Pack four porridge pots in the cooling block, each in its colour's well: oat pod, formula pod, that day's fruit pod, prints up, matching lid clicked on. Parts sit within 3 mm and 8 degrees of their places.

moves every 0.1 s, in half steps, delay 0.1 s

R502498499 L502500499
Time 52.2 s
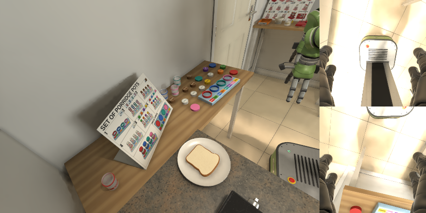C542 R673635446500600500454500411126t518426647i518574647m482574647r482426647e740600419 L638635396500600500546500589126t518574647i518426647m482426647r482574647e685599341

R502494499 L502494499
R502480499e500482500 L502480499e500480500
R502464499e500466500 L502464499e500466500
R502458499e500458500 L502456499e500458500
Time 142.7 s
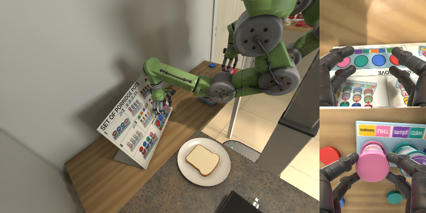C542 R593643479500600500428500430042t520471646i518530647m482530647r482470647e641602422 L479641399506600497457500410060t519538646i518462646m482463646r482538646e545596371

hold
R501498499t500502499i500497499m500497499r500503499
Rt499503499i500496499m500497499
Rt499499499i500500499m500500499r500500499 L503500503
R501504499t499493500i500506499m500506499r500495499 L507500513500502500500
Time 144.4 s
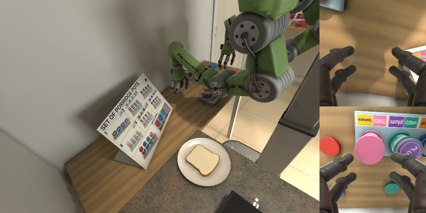C542 R584637485500600500428500430060t519462647i518537646m482538646r482462646e631599434 L510644445502600498438499421060t519538646i518462646m482463646r482538646e548600385

R433520585e461504543 L563514591504510501500e503506549
R448528592 L564514589503510500500
R464534596 L564514589503510500500
R484538601 L564516589504508501500
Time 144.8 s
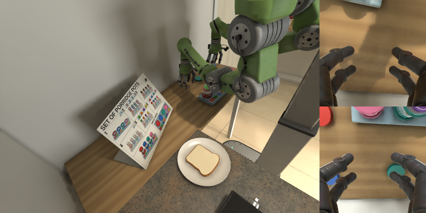C542 R571642504501600499428500430060t519462647i518537646m482538646r482462646e618598449 L523648464501600498432499426060t519538646i518462646m482463646r482538646e549601396

R504544600 L563516590504506501500
R522544599 L561518589503504500500
R536544595 L561520589503504500500
R549542591 L560524588
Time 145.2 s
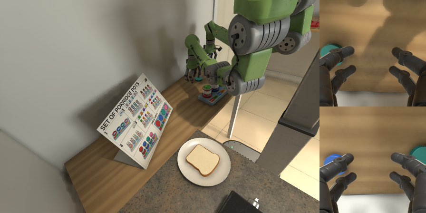C542 R572651525501600498428499430060t519462647i518538646m482538646r482462646e613600463 L535652483500600498429499429060t519538646i518462646m482463646r482538646e552600411

R556538584 L556526581504502498500
R548530563 L541528558
R536520540 L523526533
R519508518 L507516513
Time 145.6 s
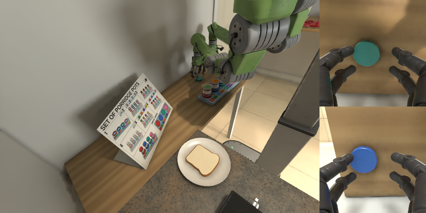C542 R582659541500600499428499430060t519462647i518537646m482538646r482462646e614601471 L546658499500600499428499430060t519538646i518462646m482463646r482538646e554597422

hold
R501498496
hold
hold
